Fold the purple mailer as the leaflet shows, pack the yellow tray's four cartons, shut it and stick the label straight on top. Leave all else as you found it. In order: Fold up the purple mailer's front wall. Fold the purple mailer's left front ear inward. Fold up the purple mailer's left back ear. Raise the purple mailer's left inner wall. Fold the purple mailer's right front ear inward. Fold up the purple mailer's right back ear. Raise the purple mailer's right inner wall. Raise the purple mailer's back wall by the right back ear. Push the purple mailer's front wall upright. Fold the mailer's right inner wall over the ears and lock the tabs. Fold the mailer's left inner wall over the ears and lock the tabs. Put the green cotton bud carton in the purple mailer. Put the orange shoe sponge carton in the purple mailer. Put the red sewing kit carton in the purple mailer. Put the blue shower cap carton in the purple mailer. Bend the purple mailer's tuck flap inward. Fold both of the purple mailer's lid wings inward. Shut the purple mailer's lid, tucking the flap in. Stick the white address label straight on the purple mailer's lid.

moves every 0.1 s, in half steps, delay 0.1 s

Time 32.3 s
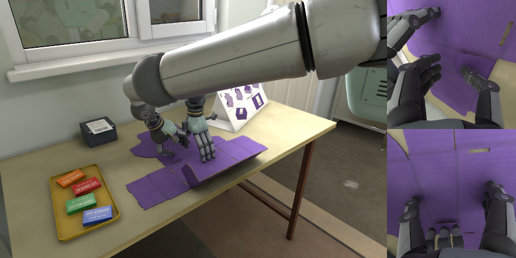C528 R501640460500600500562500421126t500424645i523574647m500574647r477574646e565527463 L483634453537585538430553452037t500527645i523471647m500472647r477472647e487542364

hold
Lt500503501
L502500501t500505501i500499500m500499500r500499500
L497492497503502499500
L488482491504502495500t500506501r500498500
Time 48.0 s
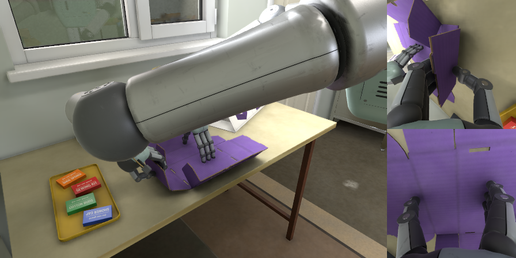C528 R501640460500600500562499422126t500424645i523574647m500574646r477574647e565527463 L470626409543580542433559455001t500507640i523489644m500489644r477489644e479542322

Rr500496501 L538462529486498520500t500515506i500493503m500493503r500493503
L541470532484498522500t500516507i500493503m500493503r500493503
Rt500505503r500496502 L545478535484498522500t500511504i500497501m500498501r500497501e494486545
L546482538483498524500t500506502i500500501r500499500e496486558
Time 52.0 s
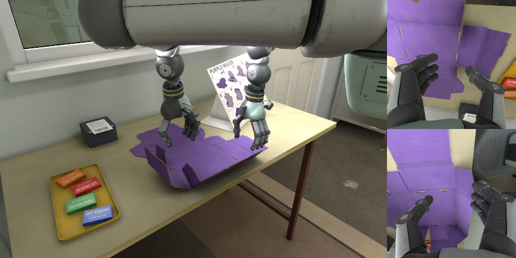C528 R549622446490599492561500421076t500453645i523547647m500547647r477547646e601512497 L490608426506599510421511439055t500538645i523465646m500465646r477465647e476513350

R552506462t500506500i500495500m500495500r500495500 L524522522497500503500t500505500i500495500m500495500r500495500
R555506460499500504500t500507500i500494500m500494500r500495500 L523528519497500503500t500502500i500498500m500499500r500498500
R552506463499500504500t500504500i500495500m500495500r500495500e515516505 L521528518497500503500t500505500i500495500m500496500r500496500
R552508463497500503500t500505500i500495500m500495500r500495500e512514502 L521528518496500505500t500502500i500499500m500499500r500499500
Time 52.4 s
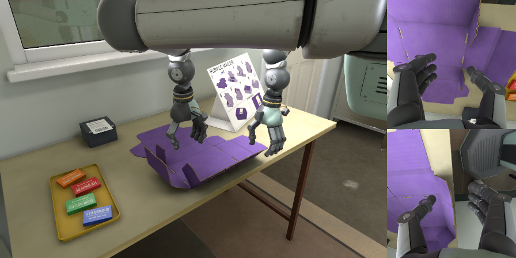C528 R560624438488599491561500421064t500460645i523541647m500541647r477541646e605515498 L495614430504600506421507439062t500541645i523461646m500462646r477462647e479516359

R541506470i500495500m500495500r500495500 L521528518496500505500t500505500i500496500m500495500r500496500
R529502479t500505499i500498500m500498500r500498500 L521528518497500503500t500501500i500499500m500498500r500498500
R516500487t500513497i500493499m500493499r500494499 L521530518495500502500t500504500i500496500m500495500r500495500e524512541
Rt500500499i500498500m500498500r500498500 L521528518495500502500t500507500i500493500m500493500r500493500
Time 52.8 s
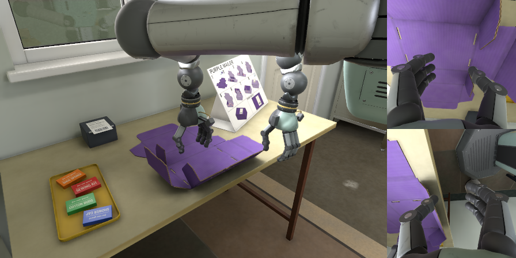C528 R569625432486598489561500421054t500464645i523536647m500536647r477536646e607518499 L500620435501600503421503439068t500544645i523459646m500458646r477459647e483521367

Rt500497500 L518520515t500510500i500490500m500490500r500490500
L512514509499500502500t500512500i500489500m500489500r500489500
Rt500497501 L505506504t500512500i500488500m500489500r500489500
Lt500512500i500488500m500489500r500489500
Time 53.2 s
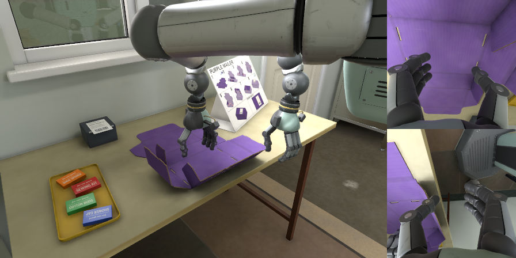C528 R570625431486599489561500421050t500466644i523534647m500534647r477534646e607518499 L503625438500600500421500439086t500553645i523449647m500449646r477449647e487523374

Lt500513500i500488500m500489500r500488500
Lt500508500i500491500m500491500r500491500
Lt500506500
hold
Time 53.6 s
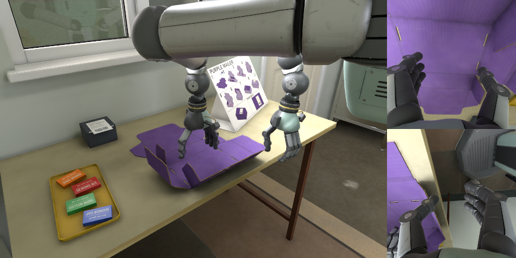C528 R570625431487599489561500421052t500464645i523534647m500534647r477534646e607518499 L503626439500600500421500439113t500566645i523435647m500436647r477435647e487523374

R501500498 L501498496
R499500497 L502498494
hold
hold
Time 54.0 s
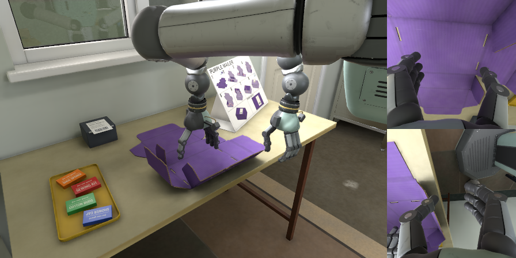C528 R570625431486599489561500421052t500464645i523534647m500534647r477534646e606518499 L503626438500600500421500439118t500569645i523433647m500433647r477433647e487523374

hold
L503506499t500502500i500498500m500497500r500497500
L503514499t500501500m500498500r500498500
R501500498 L503526497t500504500i500496500m500495500r500495500
L503536497t500501500i500499500m500499500r500499500
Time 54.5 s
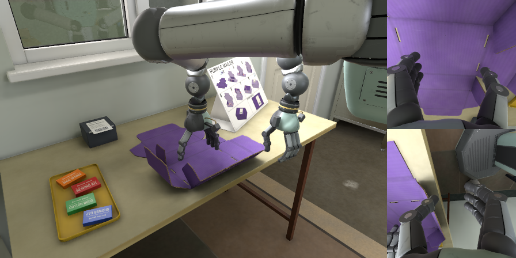C528 R570625431486599489561500421052t500464645i523534647m500534647r477534646e606518499 L504627438500600500421500439122t500570645i523431647m500431646r477431647e487524374

R501504498 L503544497t500504500i500497500m500497500r500497500
R500512500 L503542499t500503500i500497500m500497500r500497500
R497532503 L503536499t500503500
R493550506 L503528499
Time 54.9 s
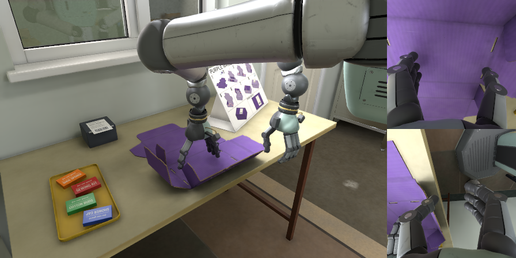C528 R569627431486599489561500421052t500464645i523534647m500534647r477534646e606520499 L504636438500600500421500439126t500574645i523427646m500427646r477427647e489530375

R489542513 L503522497
R482522521 L501516498
R475498529t500501500i500499500m500499500r500499500 L501518498r500501500
R469478533 L501520498
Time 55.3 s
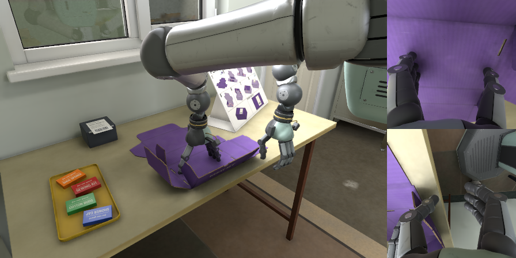C528 R567635434486599490561500421051t500465645i523534647m500534647r477534646e607525498 L504640438501600501421501439126t500576645i523426646m500425646r477425647e490532375

R462470535e501468504 Lm500501501
R457472531e491468501
R450478520e482478498 Li500501501
R447482511t500502500i500498500m500498500r500499500e473484492 Lt500498501
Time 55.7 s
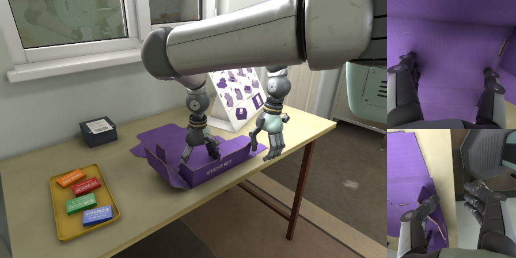C528 R559630441486598489561500421049t500466645i523533647m500533647r477533646e608519499 L504640438501600501421502439126t500577644i523426646m500425647r477426646e490533375

R444486501i500499500m500499500e464492487
R443490492t500509498i500495499m500495499r500495499e457496482 Lm500502501
R451494482t500518495i500490498m500490498r500490498e456500480 Lr500501501
R455496477t500520494i500488498m500488498r500489498e457502478 Lt500497502
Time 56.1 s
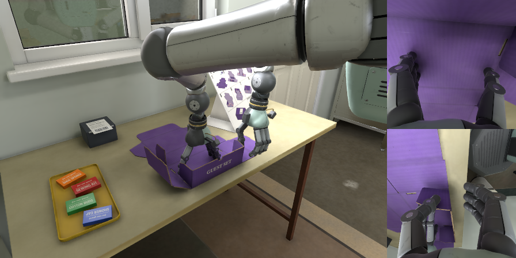C528 R547627442487599489561500421044t500469645i523532647m500532647r477532646e600517496 L504640438501600501421502439126t500577644i523426647m500425647r477426646e490533375

R463500474t500523492i500486497m500486497r500486497e463506480 Lm500502500
R474504473t500517494i500488498m500488498r500488498e468506482
R481504476t500510497m500490498r500489498e474506484 Lr500501500
R486504476t500505500i500494499m500492499r500491499e479504488
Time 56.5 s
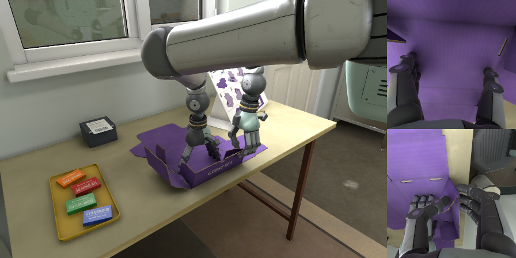C528 R539627436487599489561500421009t500491638i523517644m500518644r477519644e592518492 L504640438501600501421502439126t500577645i523426647m500426646r477426647e490532375

R492506476t500500502m500496500r500495500 Lt500496501
R494506476t500502501i500495499m500495499r500494499
R496506482t500502501i500497501m500496500r500495500 L501520496m500502501
R497504486t500500501i500499501m500498500r500497499
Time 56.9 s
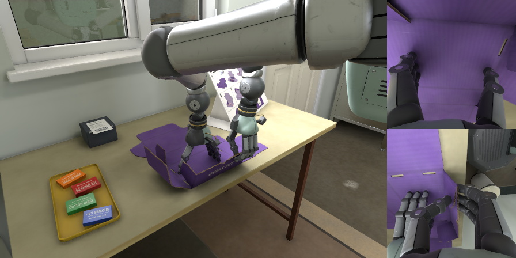C528 R538629432487599490562500421004t500492640i523513643m500514644r477515645e588519489 L504640438501600501421502439126t500576645i523426647m500426646r477426646e490532375

R495502490t500497502i500501501m500499500r500498500 Lt500496502r500502501
R496502494t500496503i500502501m500500501r500499500
Rt500495503i500503501m500501501 Lt500495502
Ri500501501r500499500
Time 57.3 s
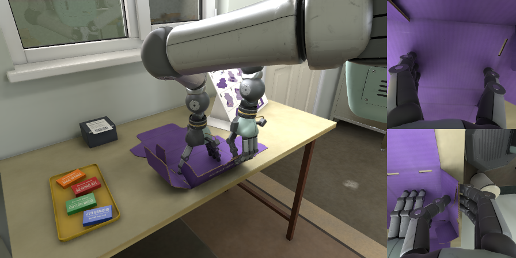C528 R537629430486599490561500421008t500489642i523514645m500515645r477516646e587520488 L504640438501600501421502439126t500577644i523426647m500426646r477426646e490533375

Rt500498501 Lt500495502
R501498509t500501500i500499500r500499500 Lm500503502
R502494518t500502499r500501500 Li500502501
R507486532t500501499 Lr500503501
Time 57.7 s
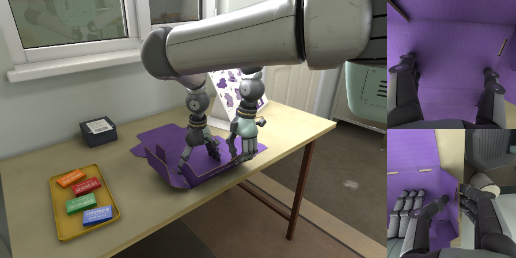C528 R537629430486599489562500421011t500486644i523515646m500515646r477516646e587520488 L504640438501600501421502439126t500576644i523425646m500425646r477425646e490532375

R514476543t500502499m500499500r500499500
R521460542t500501499i500500499m500499499r500499499 Lm500504501
R523448536t500500499i500501499m500500499r500500499 Lt500495502
R519448530496506501500t500496499i500504499m500504499r500505499 Lt500494503i500503500
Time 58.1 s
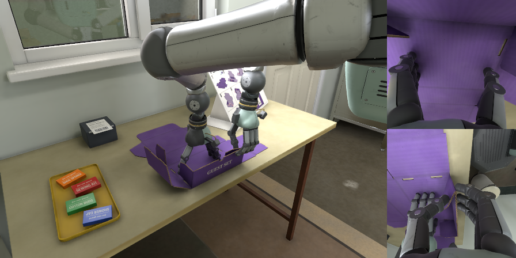C528 R540624438486599490561500421012t500487643i523515646m500516647r477517646e594516493 L504640438501600501421502439126t500576644i523425647m500425647r477426646e490532375

R514458526493512502500t500496501i500502501m500502500r500502501
R507476528489520502500t500492502i500506501m500505501r500505501
R499494532484528503500t500493502i500504501e547504517 Li500502501
R496504535482530502500t500491502i500507501m500506501r500506501
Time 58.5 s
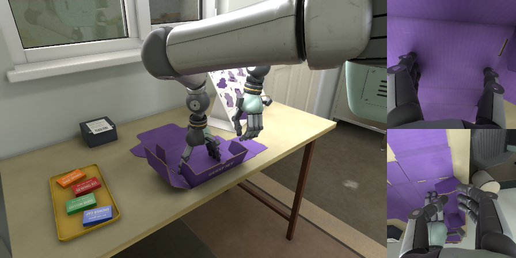C528 R542615445484598486554497416018t500483643i523518646m500519646r477520646e605511498 L504640438501600501421501439126t500577645i523426646m500426646r477426646e490532375

R493504536484530503500t500495501i500502500m500502500r500502500
R494504534484530503500t500494501i500505500m500504500r500504500 Lt500493503i500502502m500504502r500503502
R494504534484532503500t500497500i500502500m500501500r500502500
R495504532484532503500t500495500i500505500m500505500r500505500
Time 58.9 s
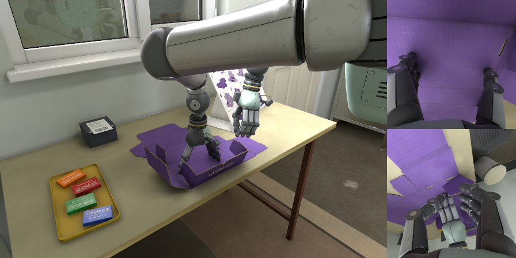C528 R541615452478595478534486407029t500476645i523523646m500523647r477524647e615514502 L504640438501600501421501439126t500576645i523426646m500426646r477426646e490533375

R495506532484530503500t500498500i500502500m500502500r500502500
R494506534484530503500t500495500i500504500m500505500r500504500 Lr500503501
R495504532482532504500t500498500i500501500m500502500r500501500
R494504534483532505500t500496500i500503500m500503500r500503500
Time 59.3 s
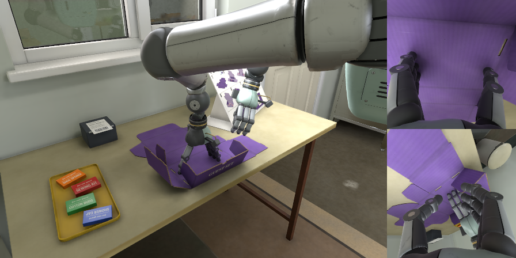C528 R540617459471592472511475404037t500472645i523527646m500527647r477528647e624518503 L504640438501600501421502439126t500576645i523426647m500426647r477426647e490533375

R495506532484530503500t500498500r500501500e527512501
R494506534484530503500t500497500m500502500r500501500e525510501
R495504532484530503500r500501500
R495506532484532503500i500501500
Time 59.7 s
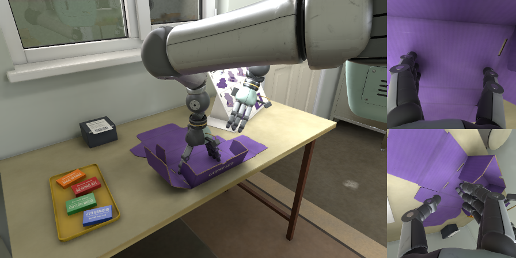C528 R538617467462587469489462408043t500469645i523530646m500530647r477530647e632520504 L504640438501600501421502439126t500576645i523426647m500426647r477426647e490532375

R491506531483532505500i500501500m500501500 Lt500493502i500503500
R490510528483532505500t500499500i500501500m500501500r500501500
R489514526484530503500t500499500i500501500m500502500r500501500
R489516526484530503500i500501500m500501500 Lt500492503
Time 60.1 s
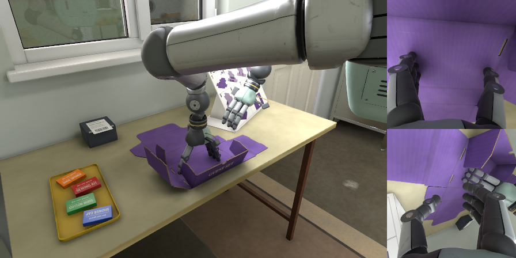C528 R536619473452582469469451419045t500468645i523531646m500531647r477531647e638524504 L504640438501600501421502439126t500576645i523426646m500426647r477426647e490532375

R487518525484530503500t500499500i500502500m500501500r500501500 Lr500503500
R487518525484532503500t500499500i500501500m500501500
R487518523483532505500t500498500i500501500r500501500 Li500502502
R489516526483532505500r500501500 Lr500503501
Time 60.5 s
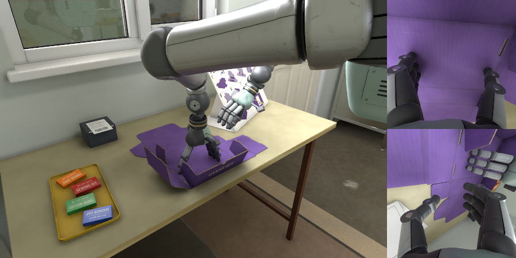C528 R533623479444577471452441435047t500467645i523532646m500532647r477532647e640529503 L504640438501600502421502439126t500576644i523426646m500426647r477426646e490532375

R489516526484530503500i500501500m500501500r500501500
R487516523486530503500e501516496 Lr500503502
R486516520486528503500
R490512516489522502500 Lt500491504i500503501
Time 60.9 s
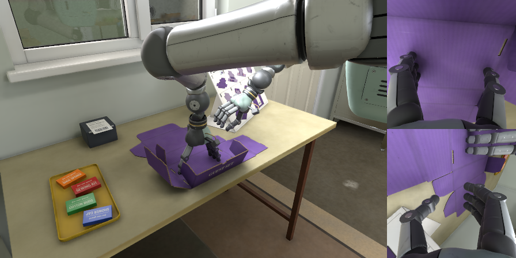C528 R530626485436572476441433456049t500466645i523532646m500532647r477532647e642534502 L504640438501600501421502439126t500576644i523426647m500426647r477426646e490533375

R492508510493514502500 Lm500505502
R496504505497508501500
hold
R501500498500500500500
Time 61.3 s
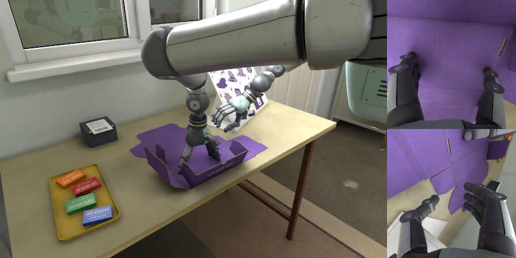C528 R528628488432570479437429468049t500466645i523533646m500533647r477532647e642536501 L504640438501600501421501439126t500576645i523426647m500426647r477426647e490532375

hold
R500502500 Li500504501
R498510499 Lm500505501
R495518496
R492524493
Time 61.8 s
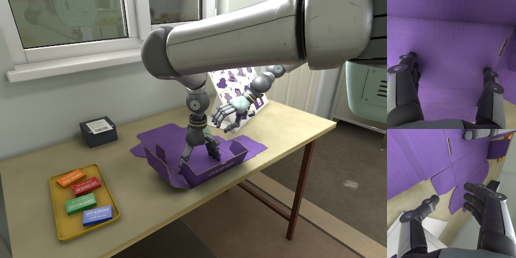C528 R528629488432570479437429468049t500466645i523533646m500533647r477532647e642537501 L504640438501600501421501439126t500576645i523426646m500426646r477426647e490532375

R489524490 Lm500505502
R485518488 Li500504502
R482506485
R483500488
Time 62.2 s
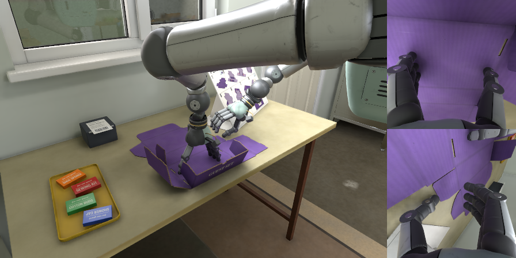C528 R526634486432570479437429468048t500466644i523533646m500533647r477532647e639540500 L504640438501600501421501439126t500576645i523426646m500426646r477426647e490532375

R485496488 Li500504502
R485488488t500500501
R488478487
R484466486498500499500 Lt500490503
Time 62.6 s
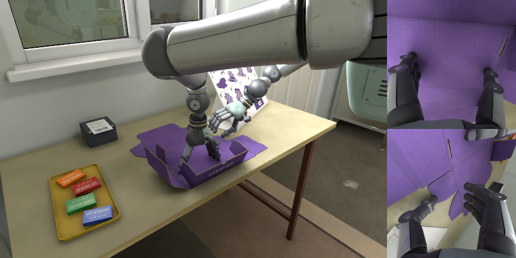C528 R524633485432571480436430467053t500462645i523533646m500533647r477532647e637540500 L504640439501600501421502439126t500576645i523426647m500426646r477426647e490533375

R481460482499498496500t500507500
R470458476503496491500t500509499e463472508
R462462471505492485500t500510499 Lm500504502r500502501
R465468474507490481500t500503499
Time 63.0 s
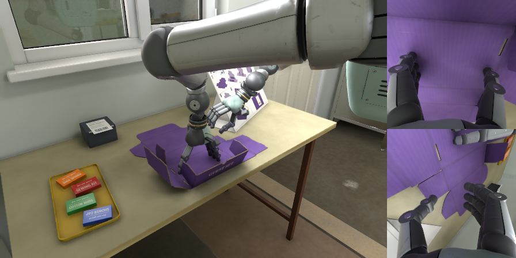C528 R521625482436574480434434465052t500463645i523533646m500533647r477532647e634535502 L504640438501600501421502439126t500576645i523426647m500426646r477426647e489533375

R467476473509488482500 Lm500505503
R463482472507484488500t500499500 Lt500491504
R462490469502482494500
R463502467497482501500 Lr500503502
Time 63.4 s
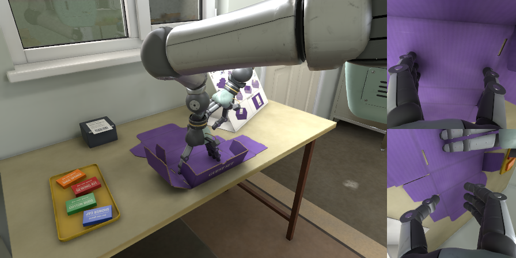C528 R513620476447583479430444455048t500466645i523533646m500533647r477533647e620530501 L504640438501600501421501439126t500575645i523425646m500425647r477426646e490533375

R464514470496482505500t500501500i500499500m500498500r500498500
R468528476499486504500t500502500r500499500 Li500505502
R473540482499490502500t500510498i500495499m500495499r500495499 Lm500506501r500503501
R476544485501494498500t500502500i500497500m500497500r500497500
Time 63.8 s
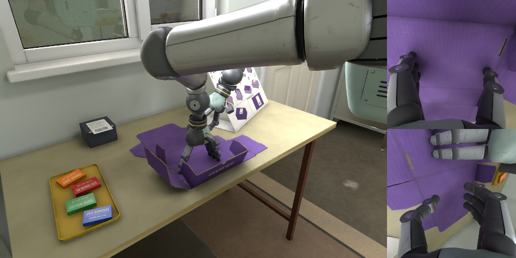C528 R506623469449581472437443447047t500467645i523532646m500532647r477532647e611533498 L504640438501600501421501439126t500575645i523426647m500426647r477426647e490533375

R481542489505498493500t500501500i500499500m500499500r500499500e453512478
R488534493507500494500t500510498i500495499m500494499r500494499
R491522495504502495500t500500501i500499500m500499500r500499500 Lt500491503r500503500
Rt500502500i500499500m500498500r500498500 Lm500505502
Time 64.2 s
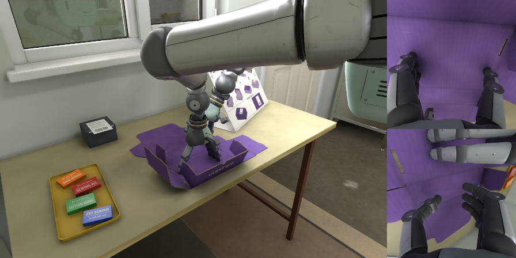C528 R501632467453584472437446444039t500472644i523529646m500528646r477528646e603536494 L504640438501600501421502439126t500576645i523426647m500426646r477426647e490532375

Rt500497501i500500501m500501501r500501501
hold
R500500500 Lm500505502
R500500500t500497500i500501500m500501500r500501500
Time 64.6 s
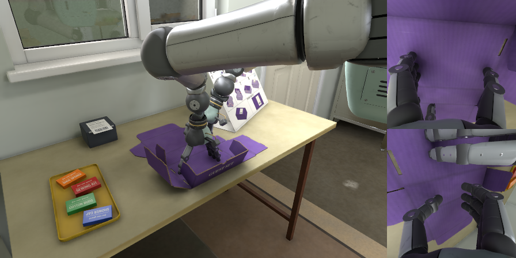C528 R501633466453584473436447445037t500473644i523528647m500527647r477527647e602537493 L504640438501600501421501439126t500576645i523426647m500426646r477426646e490532375

R505492504499500502500i500501500 Lr500503502
R512482509499500504500m500501500r500501500
R524468517495500507500t500497500i500502500m500502500r500502500
R537460528492504510500 Lt500492504
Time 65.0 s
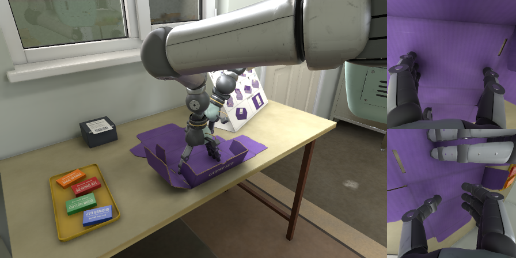C528 R503631468452583472437445445040t500470645i523528647m500528647r477528647e604536495 L504640438501600501421501439126t500575645i523426647m500426646r477426646e490532375

R548462539491510512500t500497500i500503500m500503500r500503500
R558468545491516514500i500502500m500502500r500502500 Li500505502m500505503
R567478550491522514500t500497500i500503500m500503500r500503500e604494519
R574486555493526514500 Lt500492503m500504502
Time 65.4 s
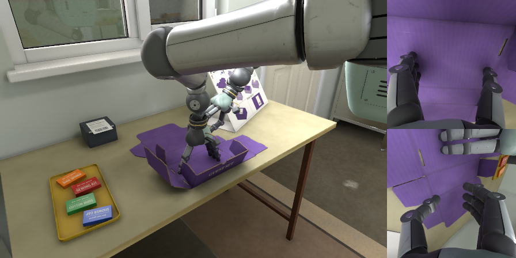C528 R514623477442576472438436455045t500468644i523531647m500531647r477531647e622534500 L504640439501600501421501439126t500576645i523426647m500426647r477426647e490532375

R569504549494522511500
R558522538495516507500
R538532524498510506500 Lt500492502
R520532514
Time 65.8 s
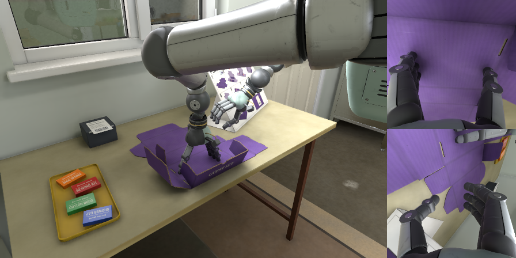C528 R528625487433571479437430467049t500466644i523533647m500532647r477532647e642535502 L504640439501600501421501439126t500576645i523426647m500426647r477427647e490532375

R506520507 Lm500504501
hold
Lr500502501
Li500504501
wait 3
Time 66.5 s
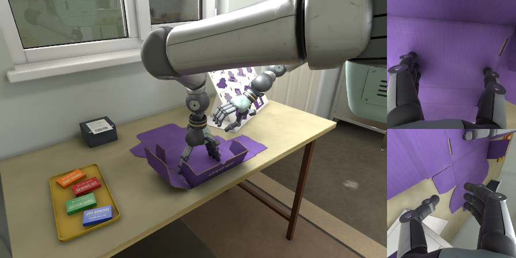C528 R529628488432570479437429468049t500466644i523533647m500532647r477533647e644537501 L504640439501600501421502439126t500576644i523426646m500426647r477426647e490532375

R498500499 Lt500491504
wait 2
Lr500502500
hold
R498504499 Li500505502
R495512496
R490520492 Lm500504502
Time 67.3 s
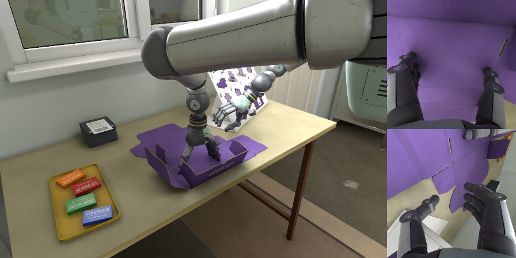C528 R529628488432570479437429468049t500466644i523533647m500532647r477533647e643537501 L504640439501600501421501439126t500576645i523426646m500426647r477426646e490532375

R487528489 Lr500502501
R485526488
R485516488
R485508488
